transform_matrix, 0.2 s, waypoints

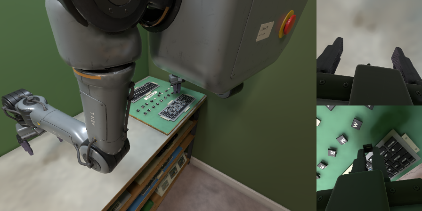R 433 -350 60, -2 -6 -100, -41 -91 7, 15. L 433 409 104, 0 0 -100, 0 -100 0, 94. Base. Camera -187 342 606, 62 -53 -58, -65 -76 0
right matrix: 0.910 -0.414 -0.017 0.433 -0.414 -0.908 -0.065 -0.350 0.011 0.066 -0.998 0.060; gripper: 0.015
left matrix: 1.000 0.000 -0.001 0.433 0.000 -1.000 -0.001 0.409 -0.001 0.001 -1.000 0.104; gripper: 0.094
base: 0.000 0.000 0.000

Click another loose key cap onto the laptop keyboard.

right matrix: 0.961 -0.277 0.008 0.399 -0.274 -0.953 -0.127 -0.335 0.043 0.119 -0.992 0.057; gripper: 0.008
left matrix: 1.000 0.000 0.000 0.433 0.000 -1.000 0.000 0.409 0.000 0.000 -1.000 0.104
